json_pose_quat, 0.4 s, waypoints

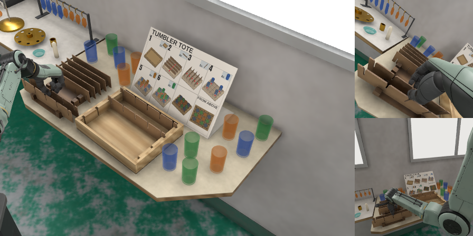R 598 -114 70, 0 0 -100, 72 -69 0, 13, tips 19 40 149, 30 72 150, 8 72 150, -13 48 79. Base. Camera -646 -470 1160, 69 -9 -72, -10 -99 3
{"arm": {"position": [0.598, -0.114, 0.070], "rotation": [0.002, 0.920, 0.391, 0.000], "gripper": 0.013, "thumb": [0.019, 0.040, 0.149], "index": [0.030, 0.072, 0.150], "middle": [0.008, 0.072, 0.150], "ring": [-0.013, 0.048, 0.079]}, "base": [0.000, 0.000, 0.000]}

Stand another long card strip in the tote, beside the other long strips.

{"arm": {"position": [0.598, -0.113, 0.070], "rotation": [0.000, 0.922, 0.387, -0.002], "gripper": 0.000, "thumb": [0.019, 0.048, 0.149], "index": [0.030, 0.062, 0.150], "middle": [0.008, 0.064, 0.150]}, "base": [0.000, 0.000, 0.001]}
